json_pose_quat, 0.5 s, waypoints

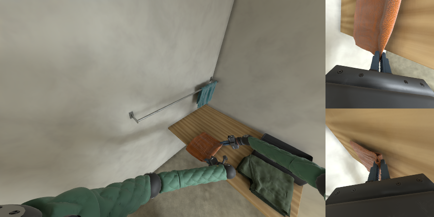R 836 -454 811, 19 72 -66, -47 -52 -71, 8. L 645 -283 812, 62 38 -69, -47 -52 -71, 6. Base. Head 9 37. Camera 150 3 1705, 78 12 -61, 15 -99 -1
{"right": {"position": [0.836, -0.454, 0.811], "rotation": [0.411, -0.873, 0.264, 0.015], "gripper": 0.008}, "left": {"position": [0.645, -0.283, 0.812], "rotation": [0.322, -0.843, 0.366, -0.228], "gripper": 0.006}, "base": [0.000, 0.000, 0.000], "head": [0.150, 0.650]}

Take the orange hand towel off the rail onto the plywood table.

{"right": {"position": [0.833, -0.458, 0.809], "rotation": [0.410, -0.873, 0.264, 0.015], "gripper": 0.007}, "left": {"position": [0.642, -0.286, 0.810], "rotation": [0.323, -0.843, 0.367, -0.226], "gripper": 0.005}}
